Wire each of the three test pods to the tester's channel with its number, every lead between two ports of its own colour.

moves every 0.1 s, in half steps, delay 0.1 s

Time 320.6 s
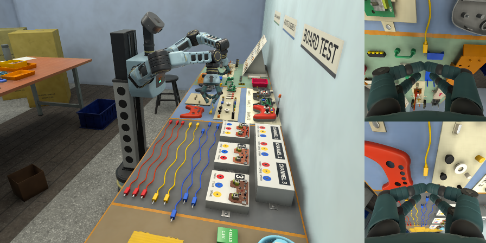C526 R537617561494595469598500482000t519496609i519508609m481517631r481483632e474561538 L569617686506595531402500521000t519504609i519492609m481483631r481517631e524561734

hold
hold
R499508506 L496508493
R499516513502498500500 L494516485500498500500
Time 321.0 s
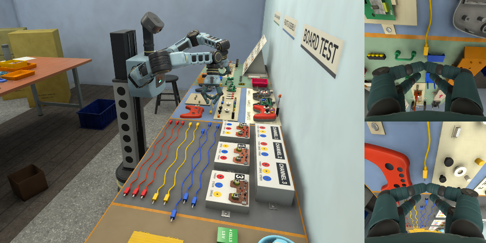C526 R537618562495595469598500482000t519496609i519508609m481517631r481483632e475562538 L569618686507595531402500521000t519504609i519492609m481483631r481517631e524561733

R502528524 L492528473e511500477
R503536530500496500500 L490536465500496500500
R503536530e522502513 L490538467
R502532524e517500510 L492534475
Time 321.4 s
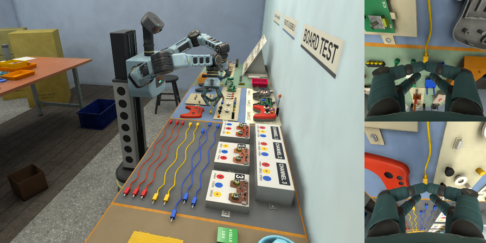C526 R537623566495595469599500484000t519496609i519508609m481517631r481483632e478563539 L568623681506595531402500519000t519504609i519492609m481483631r481517631e526562729

R500526516 L494528483498498499500
R498524511 L496524491
R497524505 L497524495
R499524502 L498524499
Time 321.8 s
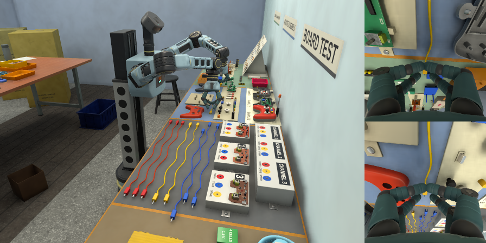C526 R538628568495595469599500484000t519496609i519508609m481517631r481483632e480563540 L567628678506595531402500518000t519504609i519492609m481483631r481517631e527563728

R498524500 L498524500
R498522500 L498520500
R498514500 L498514500500500500500
hold
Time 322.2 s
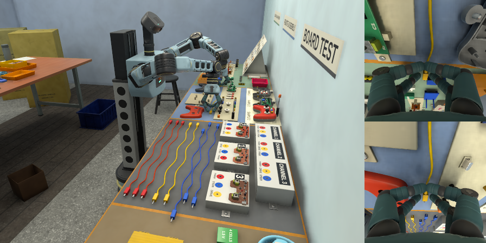C526 R538632568495595469599500484000t519496609i519508609m481517631r481483632e480564540 L567631678506595530402500518000t519504609i519492609m481483631r481517631e528564728

hold
Rr500500499
hold
Lr500501500
R498500500
R498504500 L498504500
Rm500501500
L498506500
hold
Rm500501501r500500501
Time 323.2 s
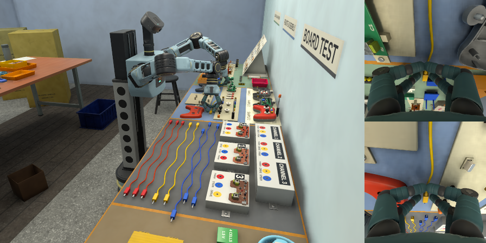C526 R538632568495595469599500484000t519496609i519508609m481517631r481484630e480565540 L567632678506595531402501518000t519504609i519492609m481483631r481517631e528564727

Rr500499501 Lr500500501
Rr500499502
R500504500
R500502498m500501501r500498502 L499504502m500500501
R499502496r500497501 L499502504m500501501r500501502
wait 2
Lm500500499r500501499
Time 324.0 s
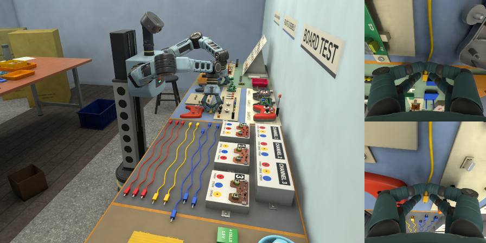C526 R538632568495595469599500484000t519496609i519508609m481516631r481483632e480565540 L567632678506595531402500518000t519504609i519492609m481483632r481516632e528564728

Rm500500499r500500499 Lr500502498
Rm500501499r500499499 Lm500499498r500504498
Rr500499498 Lm500499498r500504498
Lm500501500r500486495
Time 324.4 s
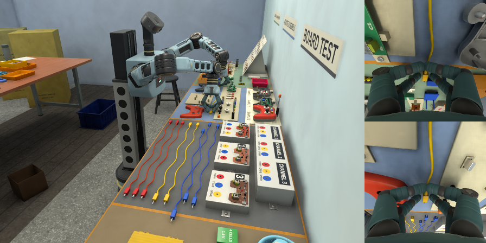C526 R538632568495595469599500484000t519496609i519508609m481516630r481483630e480565540 L567632679506595531402500518000t519504609i519492609m481484630r481518630e528565728

Rm500502500 Lm500512497r500487496
Rm500502501r500500501 Lm500512497r500489498
Rm500503502 Lr500491498
Rm500502502 Lr500491499
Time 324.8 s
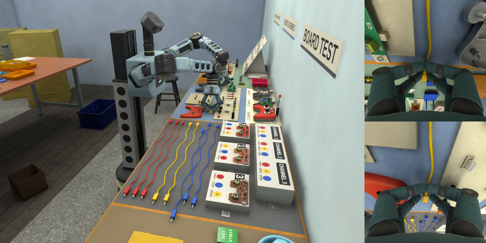C526 R538632568495595469599500484000t519496609i519508609m481517630r481483630e480565540 L567632679506595531402500518000t519504609i519492609m481487630r481511629e528565728

Rm500501502r500501501
Rm500501502 Lr500490497
L500500500
Rm500502502
Rm500503501
hold
Rm500504499
Rm500505499
Rm500505498
Rm500495500r500508500
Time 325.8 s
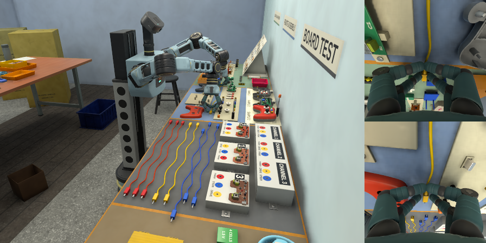C526 R537632568495595469599500484000t519496609i519508609m481517631r481484631e480565540 L567632679506595531402500518000t519504609i519492609m481487630r481510630e528565728

Rm500486495r500515494
hold
Rr500510495
hold
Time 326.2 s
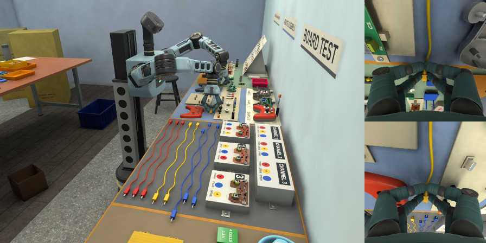C526 R538632568495595469599500484000t519496609i519508609m481513629r481489630e480565540 L567632679506595531402500518000t519504609i519492609m481487630r481510630e528565728

hold
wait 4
R498488500 L498488500
R498474500 L498474500
R498450500503502495500 L498450500496498499500
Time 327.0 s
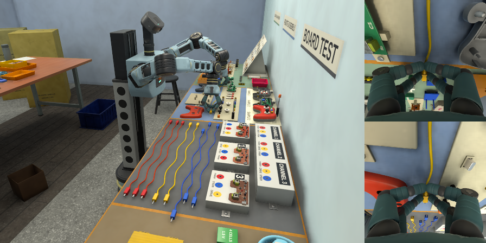C526 R538631568495595469599500484000t519496609i519508609m481513629r481489630e480565540 L567631679506595531402500518000t519504609i519492609m481486630r481510630e528564728

R497430503506506492500 L496430501491494496500
R497414503511514485500 L494412499484490494500
R497404505516520480500e460476489 L491404498477484491500e470474530
R497402505521524474500e455478486 L491400498472482488500e467476535
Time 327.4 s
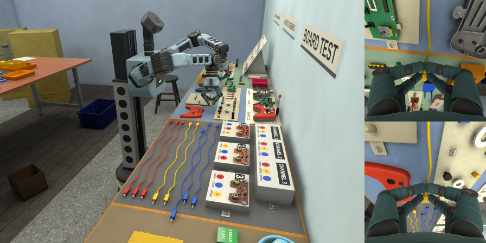C526 R538617568501597475597494478000t519496609i519508609m481513629r481489630e475561538 L567617678507597523401505513000t519504609i519492609m481486630r481510630e524560732

R495402505523526474500e454482486 L491402498470480487500e466478537
R494404508523526474500 L489404497470480487500
R492406510522526472500 L485408495468478487500
R489410513522526472500 L480408494468478487500
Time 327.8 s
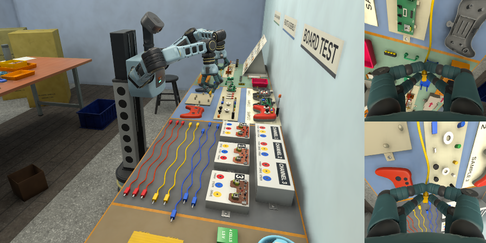C526 R537603570512598486592484464000t519496609i519508609m481513629r481489630e468559536 L566603677513599508401513501000t519504609i519492609m481486630r481510630e519558737

R488414517521526474500 L476412493470480487500
R486422518519524477500 L473422492472482488500
R488434517516520480500 L476434493477484489500
R489450513513516485500 L480450494482488494500
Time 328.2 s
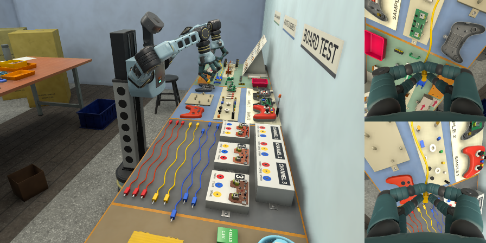C526 R536587573527596496581475447000t519496609i519508609m481513629r481489630e461557534 L562587676521597491403520485000t519504609i519492609m481486630r481510630e513556744

R492466510510510489500e484490500 L485464495486492495500
R495480505e490492500
hold
R498496500500502498500
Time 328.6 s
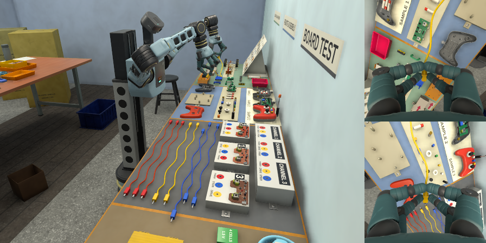C526 R535582574531595499577474442000t519496609i519508609m481513629r481489630e459556534 L560582675524596486404521480000t519504609i519492609m481486630r481510630e512556745

R498500500
L498498500
hold
B500499500
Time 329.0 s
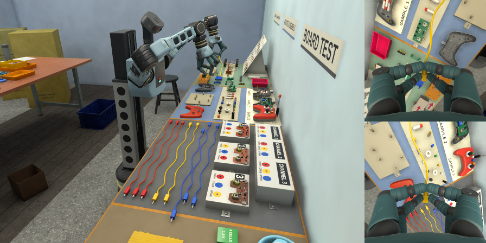C526 R535583574532595498577473442000t519496609i519508609m481513629r481489630e459556534 L560582675524596486404521481000t519504609i519492609m481486630r481510630e512556745

B500494500
B500487500
B500480500
B499474500
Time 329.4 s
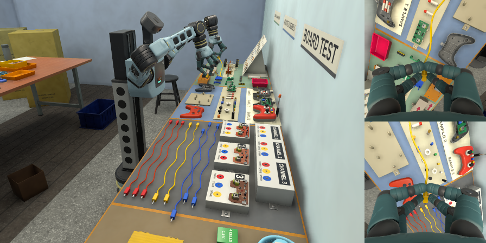C526 R534582570531595498577473442000t519496609i519508609m481513629r481489630e458556529 L559582671524596486404521480000t519504609i519492609m481486630r481510630e511556740

B499467500
B500461500
B500456500
B499451500
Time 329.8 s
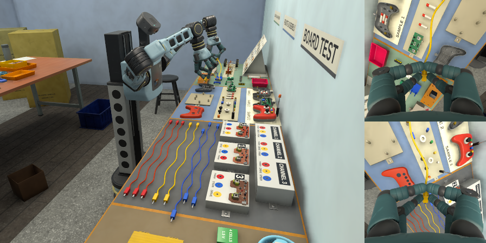C526 R530582554531595498577473442000t519496609i519508609m481513629r481489630e454556513 L555582655524596486404521481000t519504609i519492609m481486630r481510630e507556725

B499446500
B499441500
B499437500
B499434500
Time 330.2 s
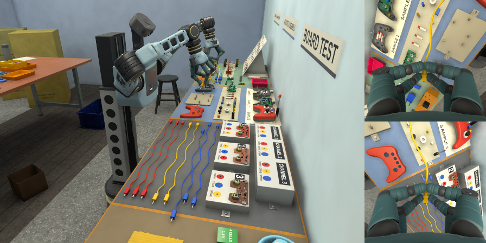C526 R524582530531595498577473442000t519496609i519508609m481513629r481489630e447556489 L548582631524596486404521481000t519504609i519492609m481486630r481510630e500556701

B499432500
B499429499
B499428499
B500427500
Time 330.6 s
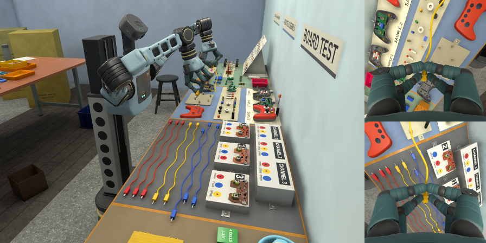C526 R516583500531595498577473442000t519496609i519508609m481513629r481489630e440556460 L541582601524596486404521481000t519504609i519492609m481486630r481510630e493556671

B500427500
B499427500
B499428500
B499429500
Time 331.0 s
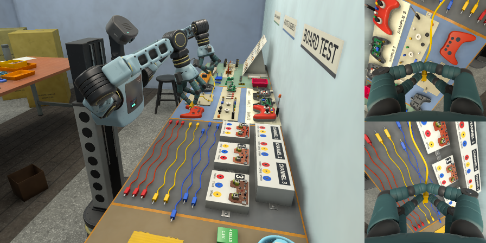C526 R508583470531595498577473442000t519496609i519508609m481513629r481489630e432556429 L533582570524596487404521481000t519504609i519492609m481486630r481510630e485556641

B499431500
B499435500
R499498502 B499439500
B499442500
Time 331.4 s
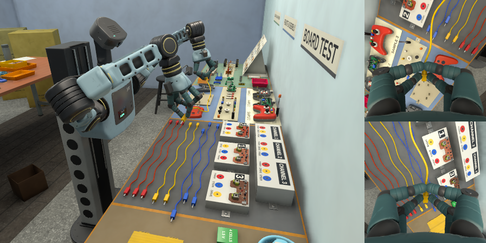C526 R501583442531595498577473441000t519496609i519508609m481513629r481489630e425556402 L526582542524596487404521481000t519504609i519492609m481486630r481510630e478556613

B499446500
B500451500
B500457500
B500463500
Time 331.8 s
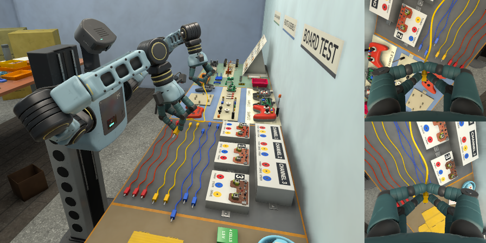C526 R496583421532595498577473441000t519496609i519508609m481513629r481489630e420556381 L521582521524596487404521481000t519504609i519492609m481486630r481510630e473556592

B499469500
B499475500
B500482500
B500488500
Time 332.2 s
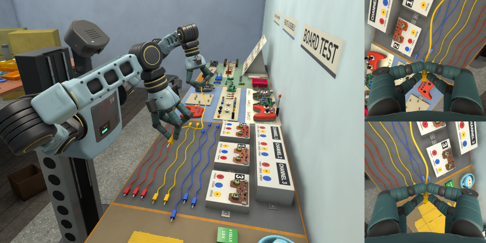C526 R493582410532595498577473441000t519496609i519508609m481513629r481489630e417556370 L518582511524596487404521481000t519504609i519492609m481486630r481510630e470556581

hold
hold
hold
hold
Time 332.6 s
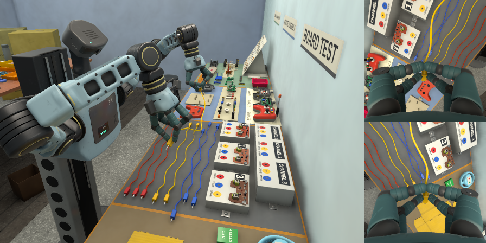C526 R493582409531595498577473442000t519496609i519508609m481513629r481489630e417556369 L518582510524596486404521481000t519504609i519492609m481486630r481510630e470556580

hold
hold
hold
R508500506 L501500498
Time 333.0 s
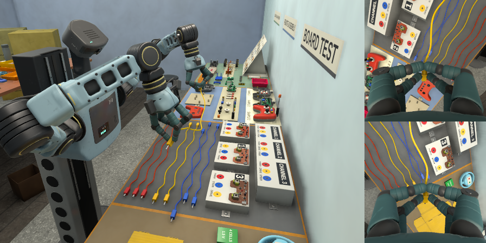C526 R493583409531595498577473442000t519496609i519508609m481513629r481489630e417556369 L518582510524596486404521481000t519504609i519492609m481486630r481510630e470556580

R522500513 L505502495
R545504524503502495500 L515506492496496499500
R566508533506506490500 L524510490491494496500
R584512541514510482500 L532514494486488491500
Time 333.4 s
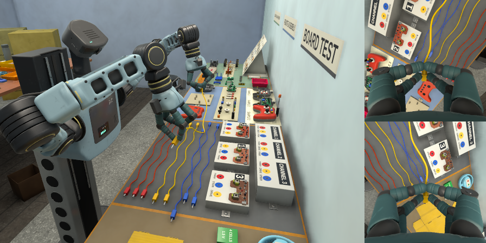C526 R499583412533594499575473440000t519496609i519508609m481513629r481489630e421555371 L520583508524596485405521479000t519504609i519492609m481486630r481510630e471556579

R595516545519516475500 L534518496479484489500
R597518544524518470500e539504517 L535520500476480487500
R597518544527520467500e534506514 L537518501474478488500
R597516542528520464500 L537516501472478486500
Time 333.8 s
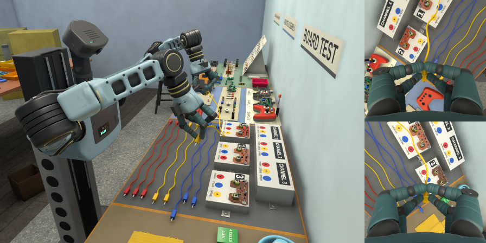C526 R514586419544589505566471431000t519496609i519508609m481513629r481489630e427555374 L526586508531592477408523468000t519504609i519492609m481486630r481510630e471559582

R596514541528520464500 L539516501472476486500
R598510540526522465500 L537514499472478486500
R598506538526522465500 L537510499472478486500
R600502538526522465500 L536506497474480486500
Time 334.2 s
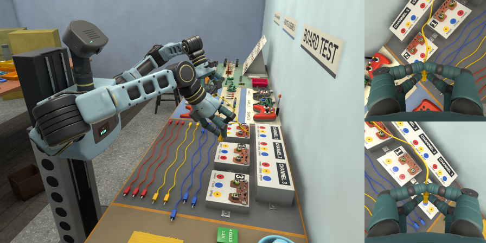C526 R532588426562578511551471419000t519496609i519508609m481513629r481489630e434556377 L533589507542585468416524452000t519504609i519492609m481486630r481510630e470563586

R599498536528520462500 L536504495474480488500
R599494536528520462500 L535502493474480488500
R599492536528520464500e548508544 L533502492474480488500
R597494536526522465500 L533504490474478486500
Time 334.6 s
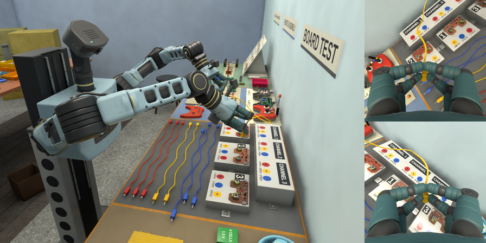C526 R552588433579560514533477409000t519496609i519508609m481513629r481489630e444559384 L541589506554575460425520437000t519504609i519492609m481486630r481510630e469568589

R591498538526522465500 L530506489472476484500
R575504537523518468500 L524512482469474483500e496508507
R558508535520514473500 L519516475467472483500e499508504
R539512532517512477500 L509522469467472483500
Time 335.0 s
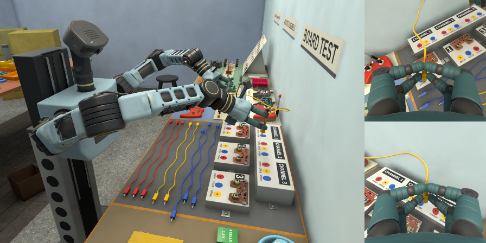C526 R566588440589543511519485403000t519496609i519508609m481513629r481489630e452561393 L547591504566562458438514423000t519504609i519492609m481486630r481510630e468569590

R525516529514510482500 L502526465467474483500
R517522527511508485500 L497534462467474483500
R513526528509506487500 L496538458467474483500
R510534524508506490500 L500548459470478487500
